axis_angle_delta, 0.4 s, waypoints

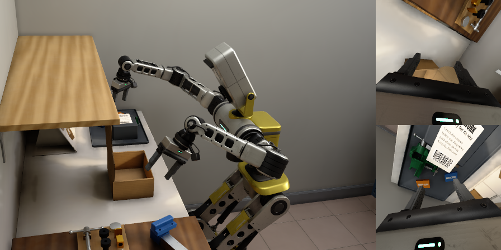R 491 -470 944, 13 -15 -98, 73 68 -1, 71. L 466 292 987, 59 3 -81, 79 17 58, 85. Base. Camera 784 1537 1779, -28 -86 -43, -96 28 7

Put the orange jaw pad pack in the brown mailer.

right position: -0.9 -8.9 -3.0; rotation: 0.12 0.03 -0.99 9.6; gripper: 7.1
left position: -1.3 1.8 1.1; rotation: 0.38 -0.17 -0.91 11.9; gripper: 8.5
base: 0.0 0.0 0.0
